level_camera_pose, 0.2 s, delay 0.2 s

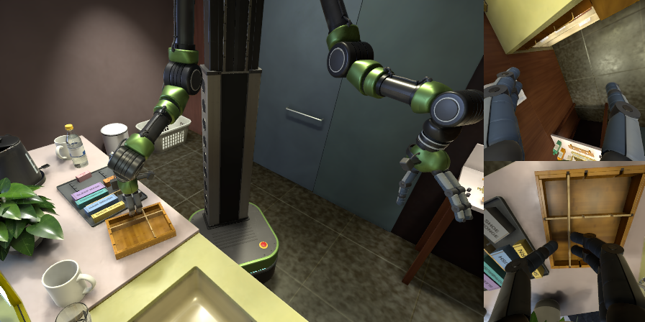R -334 636 662, 0 100 0, 58 0 -81, 19, tips 0 -18 146, 12 17 147, -12 17 147. L 470 406 469, 17 88 -45, -31 48 82, 126, tips 0 75 145, 12 -74 147, -12 -74 147. Base. Camera 711, 3 54 84, 100 -6 0
R417659415500600500558500419019t500500500i500500500m500500500 L618602367517588455469548582126t500500500i500500500m500500500 B500500500

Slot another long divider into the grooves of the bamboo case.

R402658433500600500576500435022t500499500i500502500m500502500 L617602367517588455469548582126
